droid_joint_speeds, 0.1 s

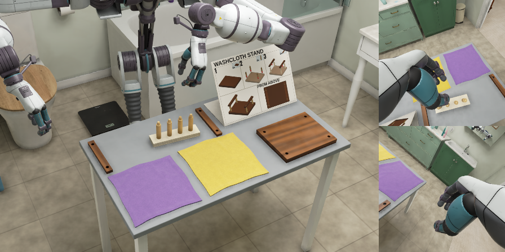R joints 78 94 -64 107 99 -52 -12, 578 -554 1119, 0 1 -100, 92 39 0, 40, tips 21 28 153, 34 88 155, 9 89 154. L joints 83 41 -59 136 68 -99 101, 486 15 1156, -25 -36 -90, -94 -14 32, 36, tips 22 -30 153, 34 -86 155, 9 -87 154. Torso joints 530. Base. Camera 1981 -494 2221, -72 26 -64, 32 95 2

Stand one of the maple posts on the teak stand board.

[0.01, 0.01, 0.01, 0.02, 0.00, 0.00, 0.01, 0.67, 0.000, 0.000, 0.000, 0.000, 0.000, 0.000, 0.000, 0.000, 0.000, 0.37, -0.28, -0.44, 0.03, -0.10, -0.10, 0.21, 0.70, 0.000, 0.000, 0.000, 0.000, 0.000, 0.000, 0.000, 0.000, 0.000, -0.003, 0.000, 0.000, 0.00]
